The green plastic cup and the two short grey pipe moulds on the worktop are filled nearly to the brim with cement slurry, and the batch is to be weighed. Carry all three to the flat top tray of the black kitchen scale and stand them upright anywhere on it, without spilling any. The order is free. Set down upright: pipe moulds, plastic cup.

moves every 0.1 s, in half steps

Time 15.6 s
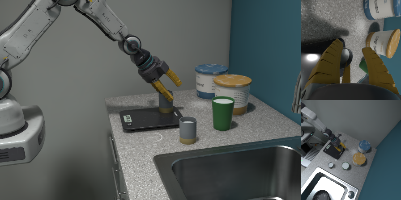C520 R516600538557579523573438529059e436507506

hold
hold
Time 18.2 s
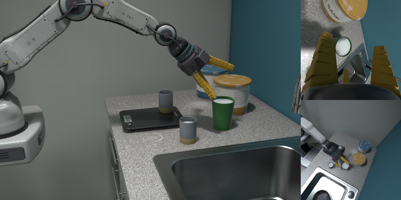C520 R553584504570571508570429509101e448516492

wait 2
R497500499
hold
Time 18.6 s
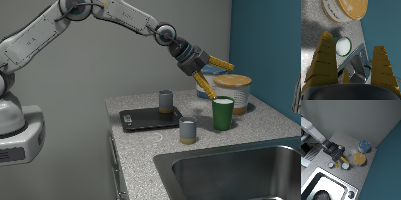C520 R552584504570571508570429509101e448516492

R498498501500500500500
R500498500
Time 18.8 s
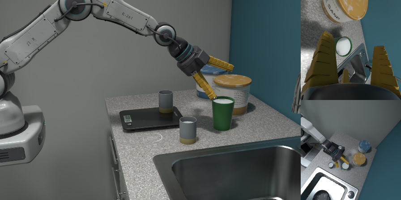C520 R552584504570571508570429509101e448516492

hold
R504506499
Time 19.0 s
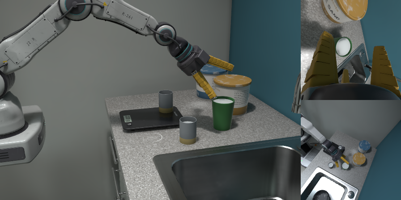C520 R552583504570571508570429509101e448516492

R514518500
R528534502
